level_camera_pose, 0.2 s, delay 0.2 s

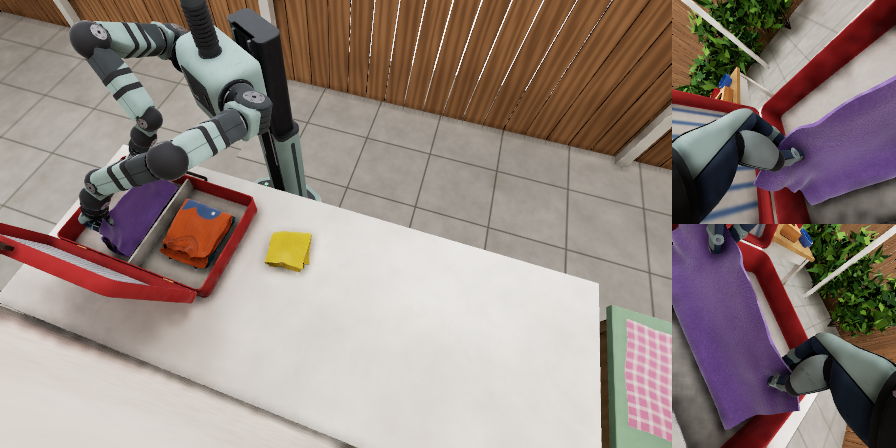R -653 968 719, 8 100 0, -100 8 -2, 3, tips 11 29 105, 18 44 106, 3 43 107, -11 39 103. L -724 966 537, 8 100 0, 99 -8 -9, 1, tips 17 -27 106, 14 -43 105, 4 -40 106, -11 -39 102. Base. Camera 1082, 0 87 48, 100 0 0
R337742430508600500400508498003t500500500i500500500m500500500r500500500 L319742384508600500599492491001t500500500i500500500m500500500r500500500 B500500500

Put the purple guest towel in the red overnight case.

R330750433513599500401513497000t504525490i498486494m501491495r500499500 L312749387512599499599488491000t498475490i502512495m500507496
